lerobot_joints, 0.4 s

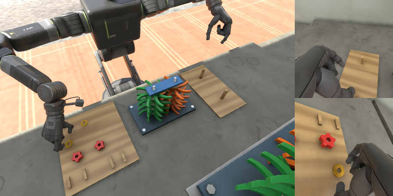R joints 123 69 -125 105 -124 65 -98, 539 -427 23, 0 -1 -100, 82 -58 0, 27, tips 16 17 107, 16 76 107, 6 43 74, -10 40 66, -21 39 60. L joints 136 84 -100 121 78 -75 84, 486 351 235, 29 -41 -87, -81 -58 0, 33, tips 15 -14 124, 15 -80 125, 7 -43 74, -10 -40 66, -21 -39 60. Torso joints 173. Base. Camera 905 -223 626, -54 26 -80, 46 89 -1
{"right_j1.pos": 122.6, "right_j2.pos": 68.7, "right_j3.pos": -124.6, "right_j4.pos": 105.2, "right_j5.pos": -124.0, "right_j6.pos": 65.4, "right_j7.pos": -97.8, "right_grip.pos": 29, "right_thumb_x.pos": 16.3, "right_thumb_y.pos": 17.3, "right_thumb_z.pos": 106.8, "right_index_x.pos": 16.1, "right_index_y.pos": 76.1, "right_index_z.pos": 107.5, "right_middle_x.pos": 6.1, "right_middle_y.pos": 43.4, "right_middle_z.pos": 74.5, "right_ring_x.pos": -9.7, "right_ring_y.pos": 40.1, "right_ring_z.pos": 66.3, "right_little_x.pos": -21.3, "right_little_y.pos": 38.8, "right_little_z.pos": 60.0, "left_j1.pos": 136.4, "left_j2.pos": 83.7, "left_j3.pos": -99.6, "left_j4.pos": 120.7, "left_j5.pos": 77.6, "left_j6.pos": -74.7, "left_j7.pos": 84.2, "left_grip.pos": 34, "left_thumb_x.pos": 14.6, "left_thumb_y.pos": -13.8, "left_thumb_z.pos": 124.2, "left_index_x.pos": 14.6, "left_index_y.pos": -79.7, "left_index_z.pos": 125.3, "left_middle_x.pos": 6.6, "left_middle_y.pos": -43.2, "left_middle_z.pos": 74.1, "left_ring_x.pos": -9.6, "left_ring_y.pos": -40.0, "left_ring_z.pos": 66.1, "left_little_x.pos": -21.4, "left_little_y.pos": -39.5, "left_little_z.pos": 59.9, "t1.pos": 173.5, "forward.pos": 0.0, "left.pos": 0.0, "turn_left.pos": 0.0}

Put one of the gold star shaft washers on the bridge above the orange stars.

{"right_j1.pos": 122.5, "right_j2.pos": 68.4, "right_j3.pos": -124.5, "right_j4.pos": 105.1, "right_j5.pos": -124.0, "right_j6.pos": 65.4, "right_j7.pos": -97.6, "right_grip.pos": 29, "right_thumb_x.pos": 16.3, "right_thumb_y.pos": 17.2, "right_thumb_z.pos": 106.8, "right_index_x.pos": 16.4, "right_index_y.pos": 76.3, "right_index_z.pos": 108.1, "right_middle_x.pos": 6.2, "right_middle_y.pos": 43.4, "right_middle_z.pos": 74.6, "right_ring_x.pos": -9.7, "right_ring_y.pos": 40.2, "right_ring_z.pos": 66.4, "right_little_x.pos": -21.1, "right_little_y.pos": 38.8, "right_little_z.pos": 60.0, "left_j1.pos": 136.4, "left_j2.pos": 83.6, "left_j3.pos": -99.6, "left_j4.pos": 120.7, "left_j5.pos": 77.6, "left_j6.pos": -74.7, "left_j7.pos": 84.2, "left_grip.pos": 34, "left_thumb_x.pos": 14.7, "left_thumb_y.pos": -14.3, "left_thumb_z.pos": 124.2, "left_index_x.pos": 14.6, "left_index_y.pos": -79.9, "left_index_z.pos": 125.3, "left_middle_x.pos": 6.6, "left_middle_y.pos": -43.2, "left_middle_z.pos": 74.2, "left_ring_x.pos": -9.6, "left_ring_y.pos": -40.0, "left_ring_z.pos": 66.2, "left_little_x.pos": -21.2, "left_little_y.pos": -39.5, "left_little_z.pos": 60.0, "t1.pos": 173.5, "forward.pos": -0.1, "left.pos": 0.0, "turn_left.pos": 0.0}
